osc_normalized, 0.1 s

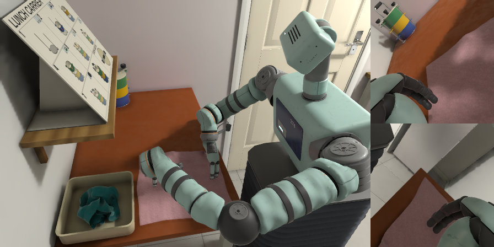R 357 -25 43, 0 -1 -100, 8 100 -1, 44, tips 12 11 105, 17 67 105, 3 67 105. L 582 -9 47, 0 -1 -100, -33 94 -1, 44, tips 13 -11 104, 18 -67 105, 4 -68 105. Base. Camera 551 629 753, -11 -80 -59, -99 13 1

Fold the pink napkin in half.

[-0.004, 0.005, -0.003, 0.000, 0.000, 0.000, -0.08, 0.000, 0.000, 0.000, 0.000, 0.000, 0.000, 0.000, 0.000, 0.000, 0.006, -0.008, -0.005, -0.008, -0.004, -0.004, -0.09, 0.000, 0.000, 0.000, 0.000, 0.000, 0.000, 0.000, 0.000, 0.000, 0.000, 0.000, 0.000]
